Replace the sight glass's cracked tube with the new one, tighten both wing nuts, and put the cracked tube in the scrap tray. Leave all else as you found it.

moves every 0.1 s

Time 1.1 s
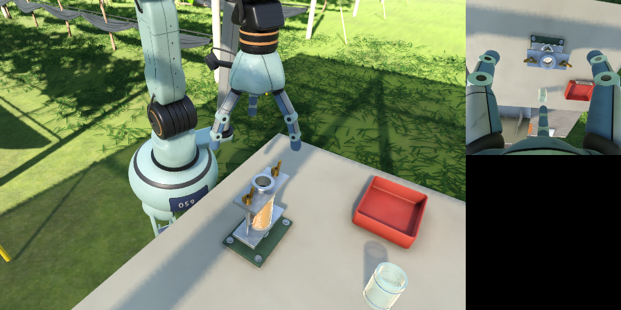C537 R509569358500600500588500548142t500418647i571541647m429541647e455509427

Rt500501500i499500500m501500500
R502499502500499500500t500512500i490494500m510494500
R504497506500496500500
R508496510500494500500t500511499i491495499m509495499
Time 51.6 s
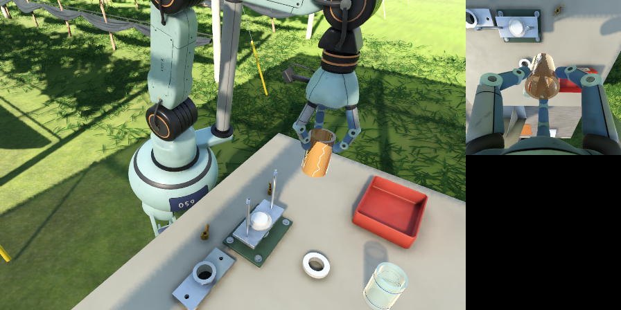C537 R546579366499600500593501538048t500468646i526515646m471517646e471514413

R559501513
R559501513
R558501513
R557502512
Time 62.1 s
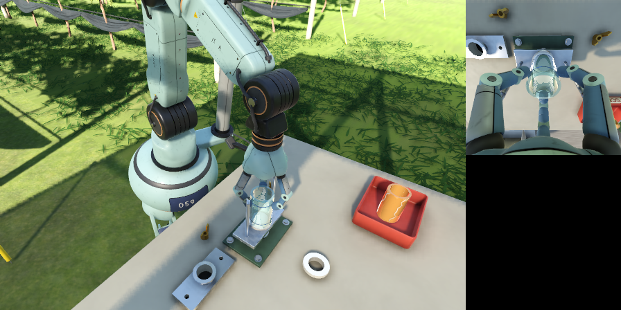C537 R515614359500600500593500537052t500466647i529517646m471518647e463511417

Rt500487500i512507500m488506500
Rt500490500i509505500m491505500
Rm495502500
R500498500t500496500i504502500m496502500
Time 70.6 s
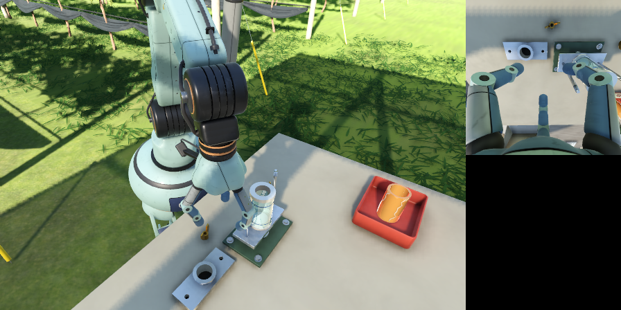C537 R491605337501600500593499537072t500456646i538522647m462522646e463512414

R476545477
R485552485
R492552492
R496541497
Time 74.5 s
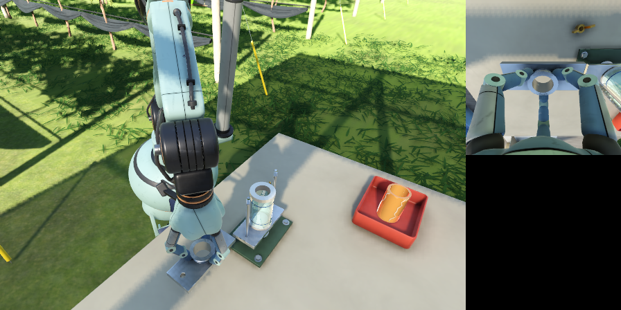C537 R483616329500600500593500537037t500473646i521513645m476514645e465515406

R507442507
R515445514
R527460525
R537475534
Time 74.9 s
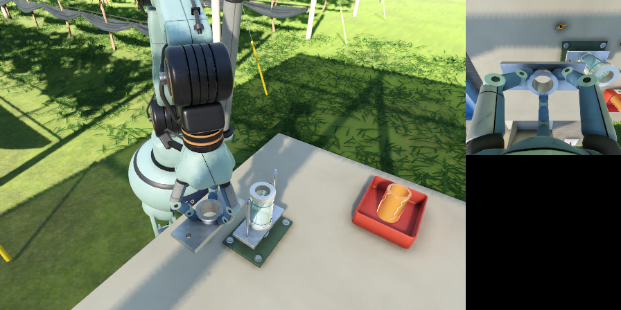C537 R489594335500600500593500537037t500473646i521513645m476514645e463512416

R543488539
R544496540
R542500538
R536502533
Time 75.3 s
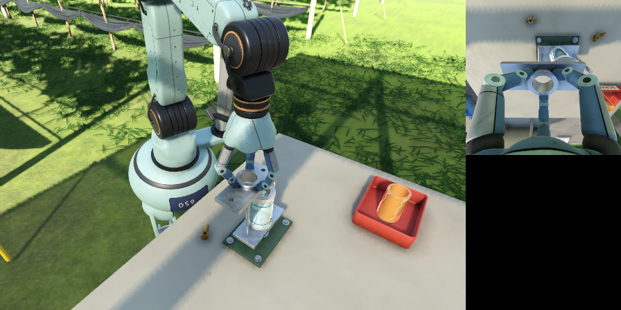C537 R508592352499600499593501537037t500473646i521513645m476514645e459510422

R524505522
R512507511
R504505504
hold
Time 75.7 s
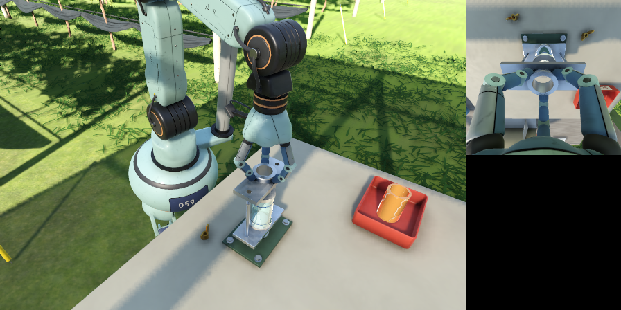C537 R515594359500600500593500537037t500473646i521513645m476514645e459510422

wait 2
Ri478486488m523485487
hold
R500500499
hold
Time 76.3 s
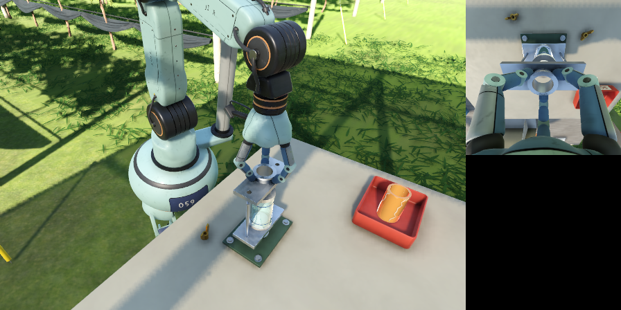C537 R515595359500600500593500537037t500473646i521513645m476514645e459510422

hold
hold
R500502503500499500500
R500506504
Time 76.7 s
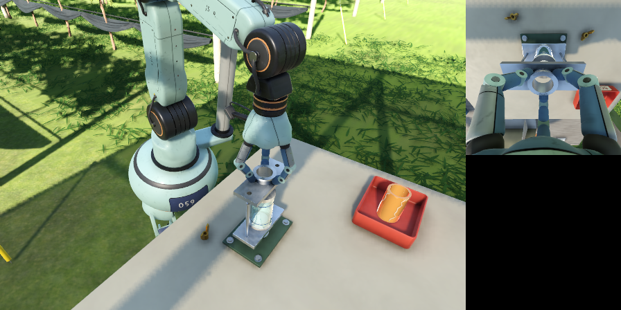C537 R515596359500600500593500537037t500473646i521513645m476514645e459510422

R499508502
R499510501
R500511500
R500510500
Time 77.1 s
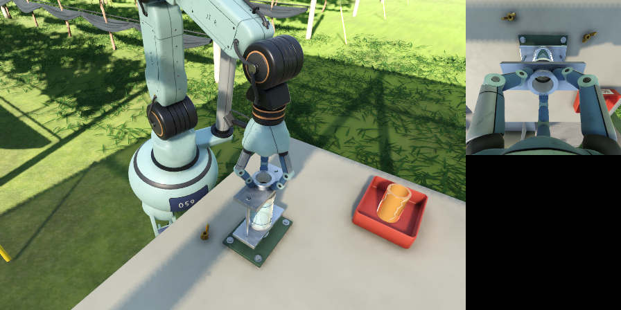C537 R515601359500600500593500538037t500473646i521513645m476514645e460510421

R500505500
R500500500
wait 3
R500499501t500511496i488493495m512492495
R500498500t500500499i499500500m501500500
R500498500t500498500i502501500m498501500
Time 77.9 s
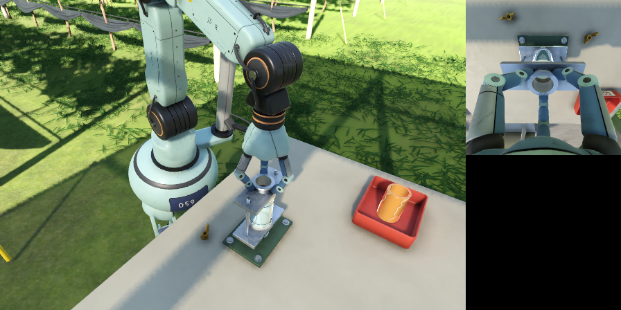C537 R515602360500600500593500538038t500472646i521513646m476515645e460511421

Rt500496500i503502500m496502500
Rt500491500i510505500m492505500
Rt500489500i512506500m491505500
Rt500493500
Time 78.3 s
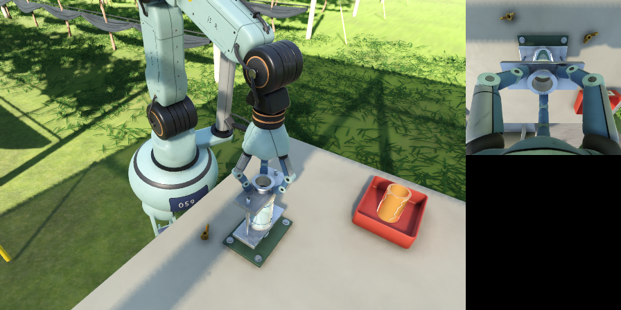C537 R515602360500600500593500538056t500463646i530518646m468519646e460510421

Rt500498501i504502501m498501501
hold
hold
R500489500
